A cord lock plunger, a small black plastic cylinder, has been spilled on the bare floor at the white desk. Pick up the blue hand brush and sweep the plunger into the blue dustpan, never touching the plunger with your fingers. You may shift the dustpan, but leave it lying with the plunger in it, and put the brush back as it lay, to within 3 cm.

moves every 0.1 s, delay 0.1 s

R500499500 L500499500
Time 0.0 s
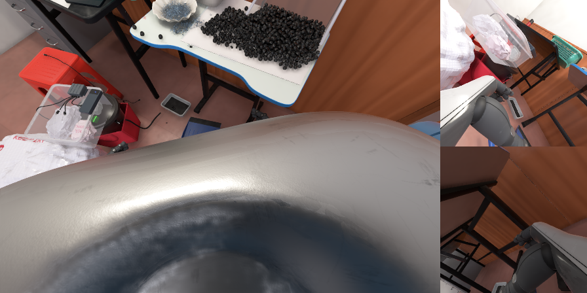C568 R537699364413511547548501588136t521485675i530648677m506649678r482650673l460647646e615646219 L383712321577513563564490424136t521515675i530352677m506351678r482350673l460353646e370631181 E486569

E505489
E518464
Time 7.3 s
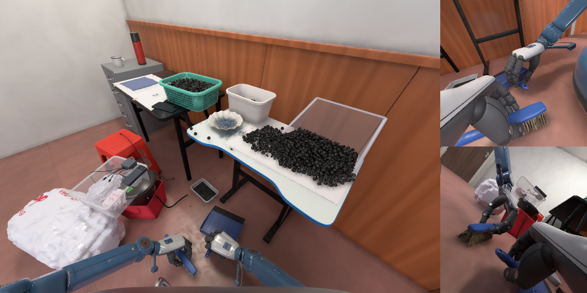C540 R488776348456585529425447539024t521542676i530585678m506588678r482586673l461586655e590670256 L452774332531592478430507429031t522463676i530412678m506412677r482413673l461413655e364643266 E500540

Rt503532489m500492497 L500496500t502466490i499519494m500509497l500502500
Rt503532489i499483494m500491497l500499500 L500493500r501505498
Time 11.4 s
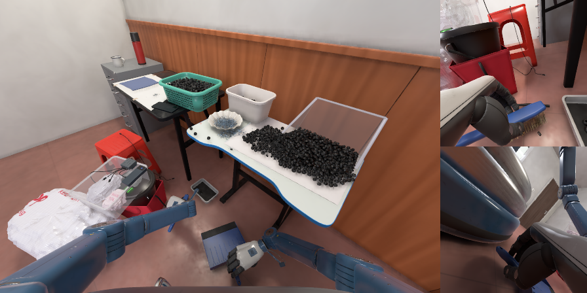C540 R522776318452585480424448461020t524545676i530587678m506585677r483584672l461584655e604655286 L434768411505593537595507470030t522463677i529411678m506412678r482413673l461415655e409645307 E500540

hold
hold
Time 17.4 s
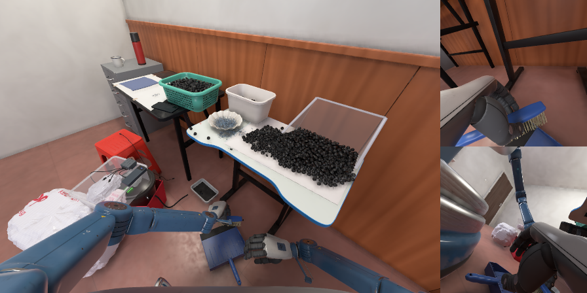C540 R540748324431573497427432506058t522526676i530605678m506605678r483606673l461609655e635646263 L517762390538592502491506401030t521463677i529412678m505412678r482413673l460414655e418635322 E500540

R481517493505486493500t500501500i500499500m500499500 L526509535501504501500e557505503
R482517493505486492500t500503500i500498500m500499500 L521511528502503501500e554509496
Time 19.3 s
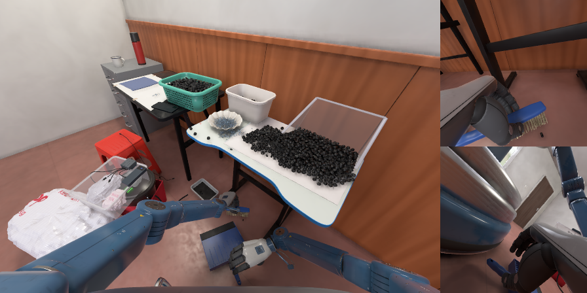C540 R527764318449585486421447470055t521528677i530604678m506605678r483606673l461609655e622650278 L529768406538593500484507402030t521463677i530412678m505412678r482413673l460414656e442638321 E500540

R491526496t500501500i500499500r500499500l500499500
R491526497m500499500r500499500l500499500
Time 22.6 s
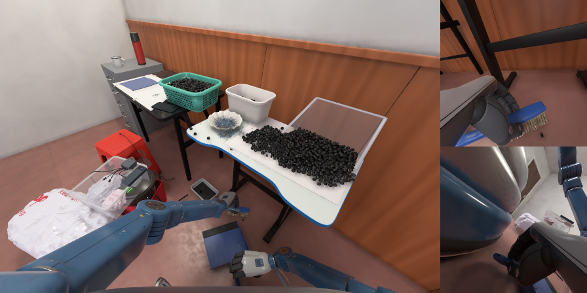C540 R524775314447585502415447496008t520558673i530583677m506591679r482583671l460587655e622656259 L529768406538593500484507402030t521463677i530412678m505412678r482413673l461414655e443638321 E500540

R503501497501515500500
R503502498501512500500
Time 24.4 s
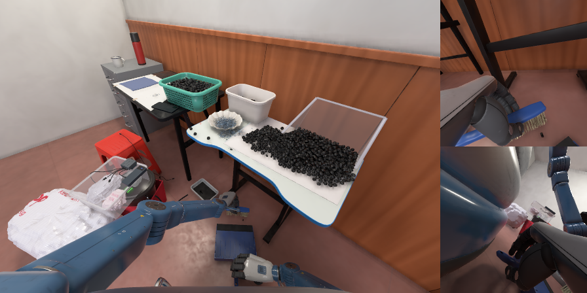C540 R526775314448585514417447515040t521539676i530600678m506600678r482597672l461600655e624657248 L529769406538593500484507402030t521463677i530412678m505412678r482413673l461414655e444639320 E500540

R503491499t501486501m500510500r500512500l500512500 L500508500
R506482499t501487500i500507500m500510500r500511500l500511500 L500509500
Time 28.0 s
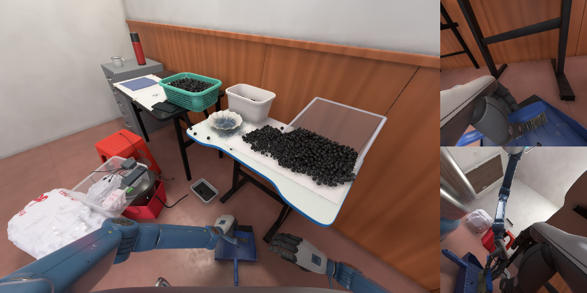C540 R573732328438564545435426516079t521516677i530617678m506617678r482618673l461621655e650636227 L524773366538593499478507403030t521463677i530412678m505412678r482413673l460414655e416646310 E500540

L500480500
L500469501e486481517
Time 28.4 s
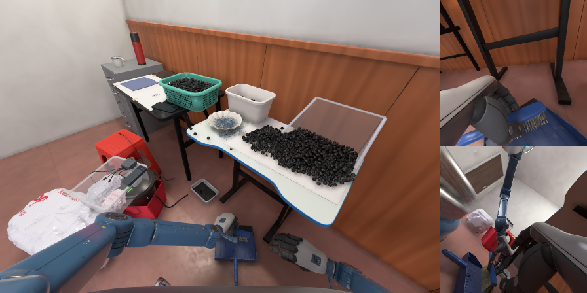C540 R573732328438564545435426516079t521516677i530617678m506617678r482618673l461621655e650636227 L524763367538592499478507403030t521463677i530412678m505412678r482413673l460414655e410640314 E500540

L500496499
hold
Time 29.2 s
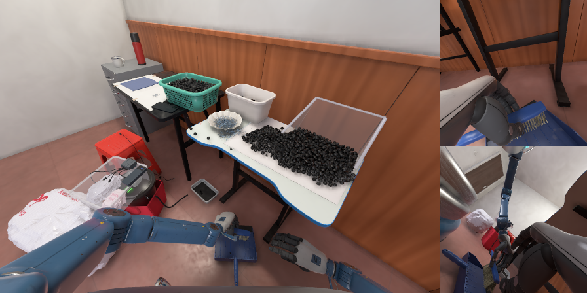C540 R573732328438564545435426516079t521516677i530617678m506617678r482618673l461621655e650636227 L524762367538592498478507403030t521463677i530412678m505412678r482413673l460414655e409640315 E500540

hold
hold
L492494496500502501500
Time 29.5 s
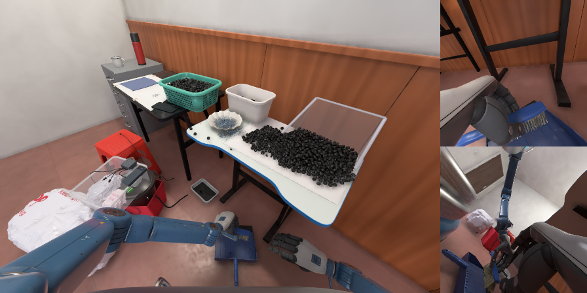C540 R573732328438564545435426516079t521516677i530617678m506617678r482618673l461621655e650636227 L524762367538592498478507403030t521463677i530412678m505412678r482413673l460414655e410640315 E500540

L482488491500505501500
L470481487500507500500e464482503
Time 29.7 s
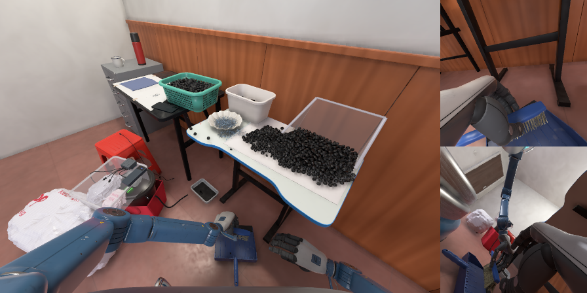C540 R573732328438564545435426516079t521516677i530617678m506617678r482618673l461621655e650636227 L522761366537593497476507403030t521463677i530412678m505412678r482413673l460414655e405637316 E500540

L462478483500509499500e456477502
L458479481500511499500e454475499
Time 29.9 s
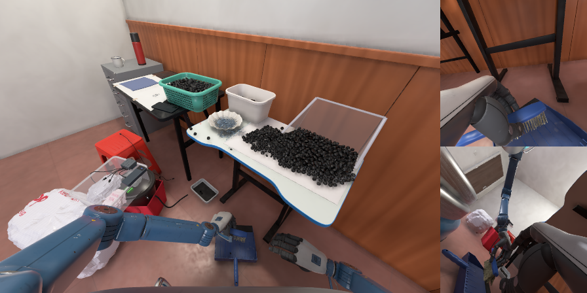C540 R573732328438564545435426516079t521516677i530617678m506617678r482618673l461621655e650636227 L515757362537593495471507405030t521463677i530412678m505412678r482413673l460414655e396633316 E500540

L456484479499512500500e456477495
L455490479499512500500e459481491
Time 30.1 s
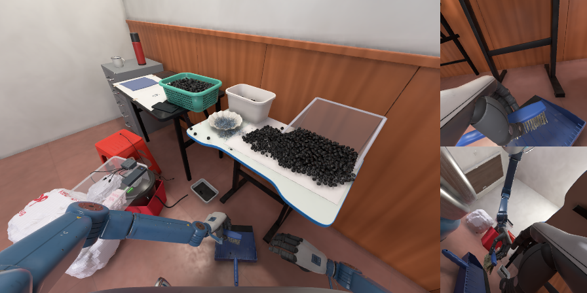C540 R573732328438564545435426516079t521516677i530617678m506617678r482618673l461621655e650636227 L507753358537593493463508407030t521463677i530412678m505412678r482413673l460414655e386628314 E500540

L454496479499512499500e462484487
L453499478499512499500
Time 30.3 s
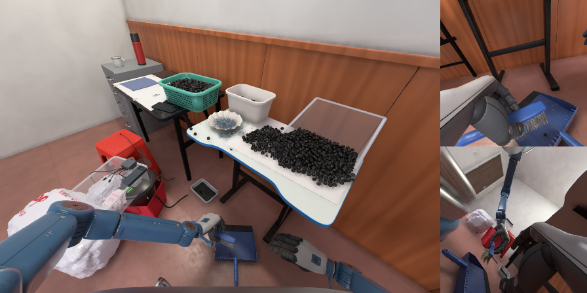C540 R573732328438564545435426516079t521516677i530617678m506617678r482618673l461621655e650636227 L497751354536593490455508411030t521463677i530412678m505412678r482413673l460414655e378625312 E500540

L453499478499512500500
L453501478499512500500
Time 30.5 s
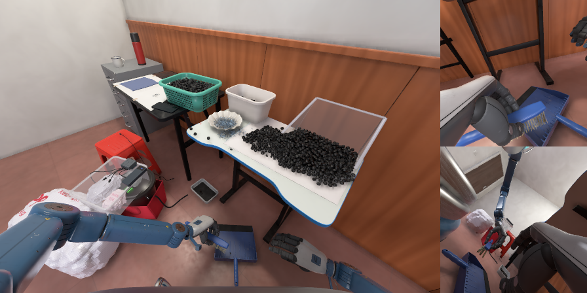C540 R573732328438564545435426516079t521516677i530617678m506617678r482618673l461621655e650636227 L487751349535593487448508415030t521463677i530412678m505412678r482413673l460414655e370622307 E500540

L454503479499511499500
L456511480499510499500
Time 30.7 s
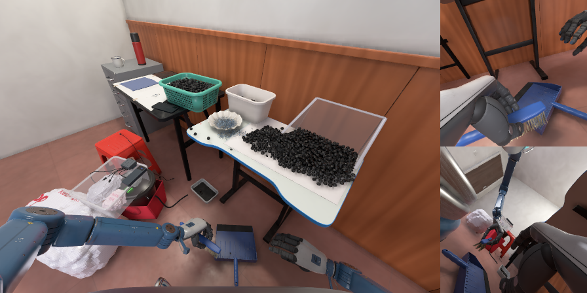C540 R573732328438564545435426516079t521516677i530617678m506617678r482618673l461621655e650636227 L478752344533593484440507420030t521463677i530412678m505412678r482413673l460414655e363621301 E500540

L459520481499510500500m501506498l501503499
L462527482499510500500
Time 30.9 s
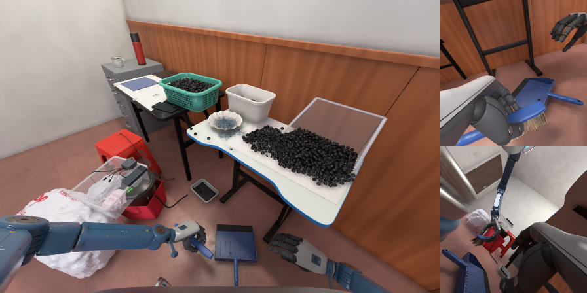C540 R573732328438564545435426516079t521516677i530617678m506617678r482618673l461621655e650636227 L469755340532593481435507425030t521463677i530412678m505412678r482413673l460414655e360623294 E500540

L465529484500509500500
L470526486500507500500
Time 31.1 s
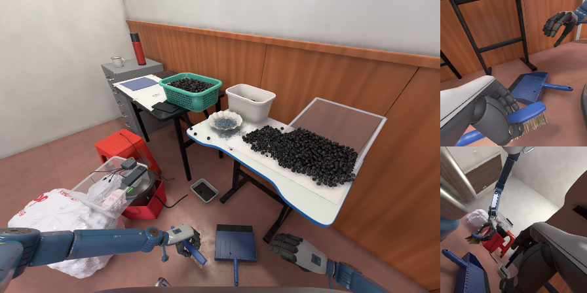C540 R573732328438564545435426516079t521516677i530617678m506617678r482618673l461621655e650636227 L461761336531593478429507430030t521463677i530412678m506412678r482413673l461415655e359628288 E500540

L477521489500504500500
L487517494500502500500
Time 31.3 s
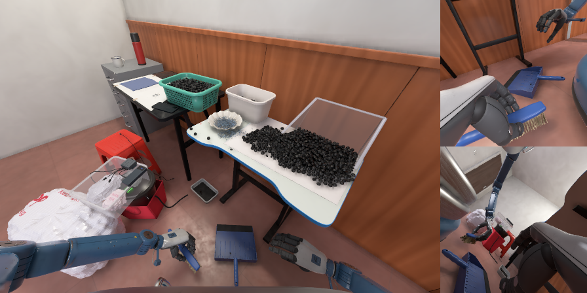C540 R573732328438564545435426516079t521516677i530617678m506617678r482618673l461621655e650636227 L455766334530592476426507434030t521463677i530412678m506412678r482413673l461415655e360631283 E500540

L495515498
L501511501
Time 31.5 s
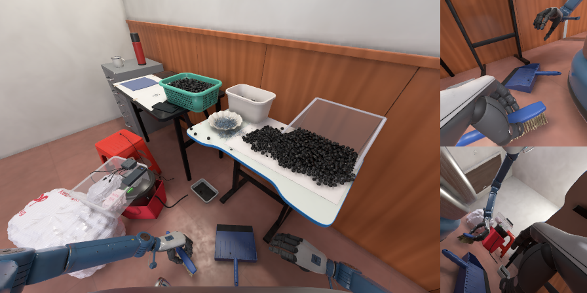C540 R573732328438564545435426516079t521516677i530617678m506617678r482618673l461621655e650636227 L452770332530592476425507434030t521463677i530412678m506412678r482413673l461415655e361634282 E500540

L501508500
L500505500
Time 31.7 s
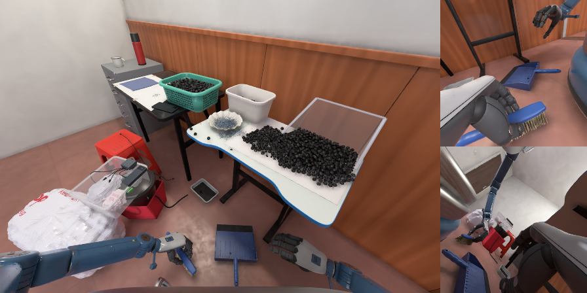C540 R573732328438564545435426516079t521516677i530617678m506617678r482618673l461621655e650636227 L453773333530592476425507434030t521463677i530412678m506412678r482413673l461415655e363635281 E500540

L499503500
hold
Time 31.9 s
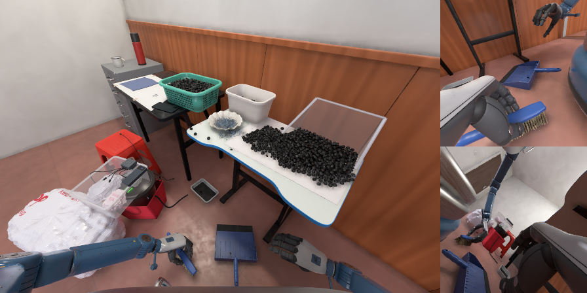C540 R573732328438564545435426516079t521516677i530617678m506617678r482618673l461621655e650636227 L452774333530592476425507434030t521463677i530412678m506412678r482413673l461415655e363636281 E500540

L501499500
hold
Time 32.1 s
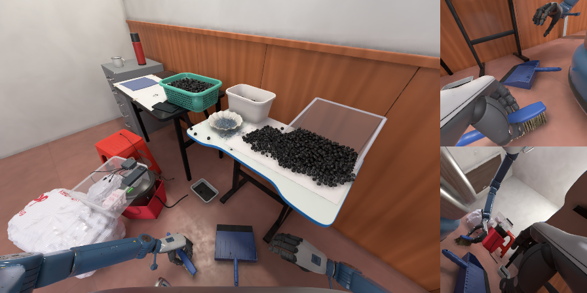C540 R573732328438564545435426516079t521516677i530617678m506617678r482618673l461621655e650636227 L452774333530592476425507434030t521463677i530412678m506412678r482413673l461415655e364636281 E500540

hold
hold
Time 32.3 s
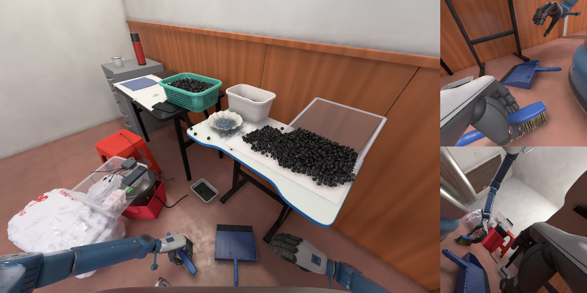C540 R573732328438564545435426516079t521516677i530617678m506617678r482618673l461621655e650636227 L453774333530592476425507434030t521463677i530412678m506412678r482413673l461415655e364636281 E500540

hold
L500499499
hold
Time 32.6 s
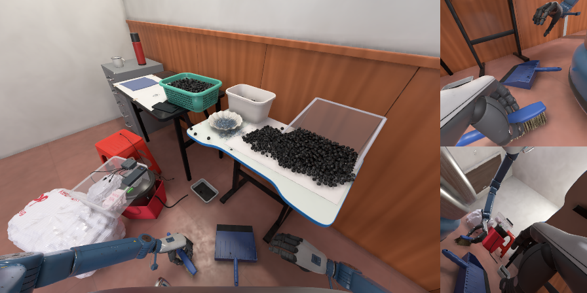C540 R573732328438564545435426516079t521516677i530617678m506617678r482618673l461621655e650636227 L453774333530592476425507434030t521463677i530412678m506412678r482413673l461415655e364636281 E500540

hold
hold
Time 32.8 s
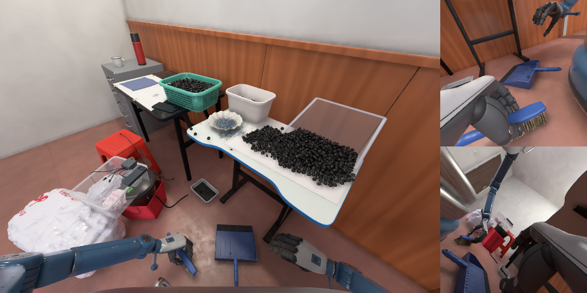C540 R573732328438564545435426516079t521516677i530617678m506617678r482618673l461621655e650636227 L453774332530592476425507434030t521463677i530412678m506412678r482413673l461415655e363636281 E500540

L500500499t499483496i499510497m500503499r500502500l501502499
Lt500501500i500501500m500501500r500501500l500500501
Li500499500m500499500r500499500l500499500
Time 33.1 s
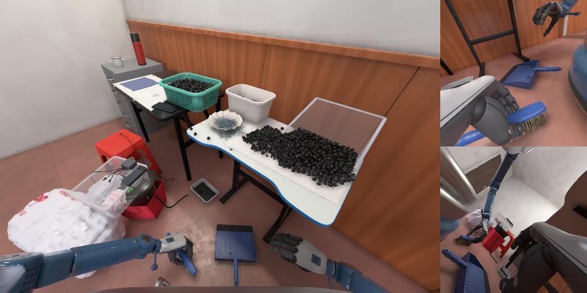C540 R573732328438564545435426516079t521516677i530617678m506617678r482618673l461621655e650636227 L453774332530592476425507434032t521464677i529411678m506412678r482413673l461414655e363636281 E500540

hold
L500500500t500499500i500499500m500498500r500498500l500498499
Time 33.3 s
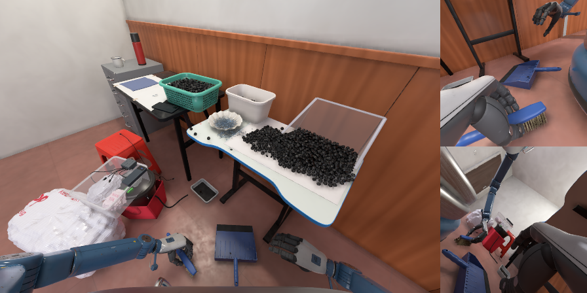C540 R573732328438564545435426516079t521516677i530617678m506617678r482618673l461621655e650636227 L453774332530592476425507434034t521466677i529410678m506411678r482412673l461414655e363636281 E500540

Lt500500499i500499500r500498500l500498500
Lt500504500i500495500m500495500r500495500l500495500
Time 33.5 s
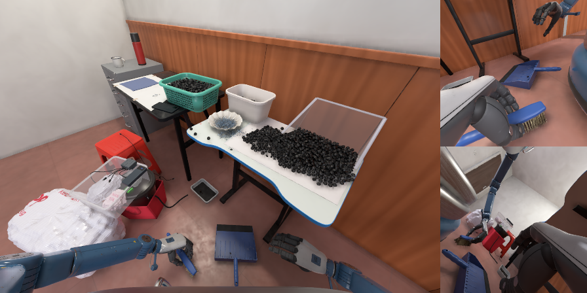C540 R573732328438564545435426516079t521516677i530617678m506617678r482618673l461621655e650636227 L453774332530592476425507434035t521466677i529409679m506410678r482411673l461412655e364636281 E500540

Lt500506500i500489500m500490500r500489500l500489500
Lt500507500i500487499m500488499r500487500l500483500
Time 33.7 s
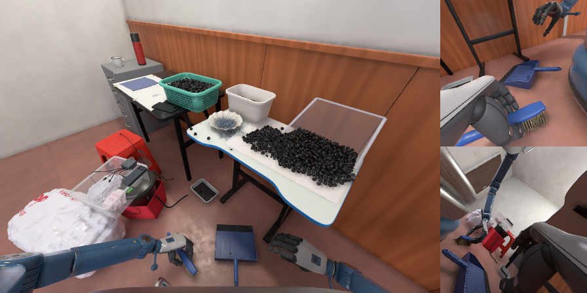C540 R573732328438564545435426516079t521516677i530617678m506617678r482618673l461621655e650636227 L453775332530592476425507434043t521469677i529404678m506405678r482406673l461407655e364636281 E500540

Lt500506500i500490500m500490500r500488500l500485500
Lt500502500m500494500l500490500
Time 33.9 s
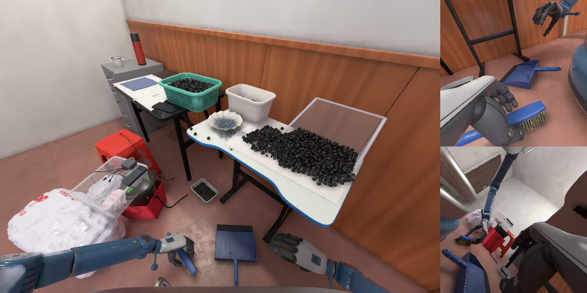C540 R573732328438564545435426516079t521516677i530617678m506617678r482618673l461621655e650636227 L453775332530592476425507434055t521473676i529396678m506397678r482397673l461395655e364636281 E500540

Li500499500
Lt500499500
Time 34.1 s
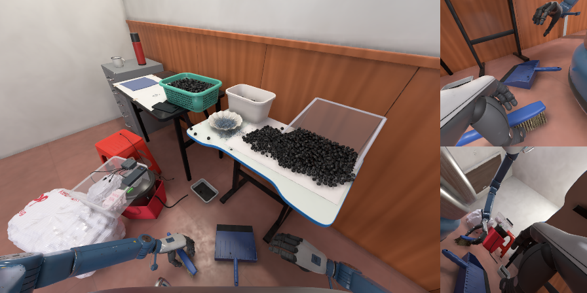C540 R573732328438564545435426516079t521516677i530617678m506617678r482618673l461621655e650636227 L453774332530592476425507434057t521473677i529395678m506395678r482394673l461391655e364636281 E500540

hold
L500494500t500502500i500497500m500497500r500497500l500497500
L500486500t500506500i500494500m500494500r500494500l500494500
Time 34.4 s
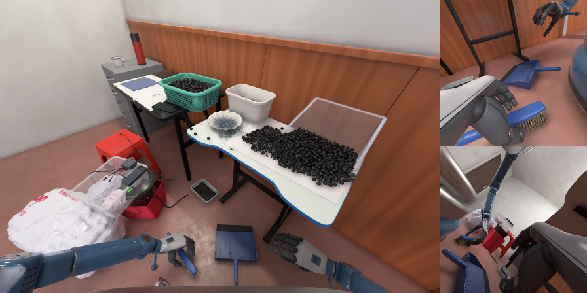C540 R573732328438564545435426516079t521516677i530617678m506617678r482618673l461621655e650636227 L453774332530592476425507434058t521473677i530394678m506394678r482393673l461391655e363636281 E500540

L499472500501500500500t500509500i500491500m500491500r500491500l500492500
L498457501503499501500t501510500i500490500m500490500r500490500l501494500
